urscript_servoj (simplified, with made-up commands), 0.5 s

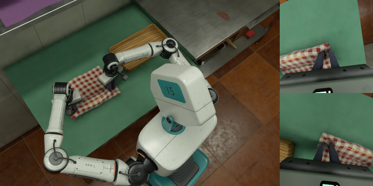R joints 100 13 -89 83 -81 94 -112, 475 -15 27, 1 1 -100, -3 100 1, 21. L joints 110 41 -104 89 -75 88 -153, 509 227 27, 1 -2 -100, 31 95 -2, 22. Torso joints 242. Base. Camera -26 396 1235, 27 -37 -89, -71 -70 7
right: servoj([1.7381, 0.2313, -1.5463, 1.4413, -1.4167, 1.6383, -1.9553])
right: rq_move(213)
left: servoj([1.9171, 0.7227, -1.8230, 1.5497, -1.3065, 1.5385, -2.6639])
left: rq_move(211)
set_torso([0.242])
set_base([0.000, 0.000, 0.0000])

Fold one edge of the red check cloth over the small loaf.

right: servoj([1.7673, 0.2253, -1.5386, 1.3973, -1.4080, 1.6730, -1.9826])
right: rq_move(198)
left: servoj([1.9366, 0.6978, -1.8122, 1.4904, -1.3028, 1.5748, -2.6878])
left: rq_move(197)
